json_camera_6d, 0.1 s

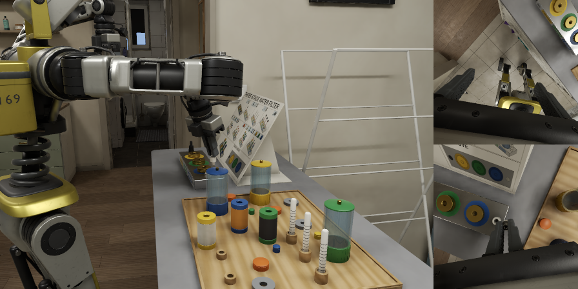R -12 21 1061, 25 85 47, 71 17 -68, 9. L -380 -259 1209, 0 97 25, 71 18 -68, 110. Base. Camera 414, 0 -97 -25
{"right": {"position": [-0.012, 0.021, 1.061], "rotation": [0.658, -0.502, 0.562, 0.711, 0.170, -0.682], "gripper": 0.009}, "left": {"position": [-0.380, -0.259, 1.209], "rotation": [0.701, -0.180, 0.690, 0.713, 0.176, -0.679], "gripper": 0.110}, "base": [0.000, 0.000, 0.000]}

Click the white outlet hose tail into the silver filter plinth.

{"right": {"position": [-0.024, 0.032, 1.087], "rotation": [0.623, -0.508, 0.594, 0.746, 0.159, -0.646], "gripper": 0.000}, "left": {"position": [-0.379, -0.259, 1.210], "rotation": [0.701, -0.180, 0.690, 0.713, 0.175, -0.679], "gripper": 0.110}, "base": [0.000, 0.000, 0.000]}
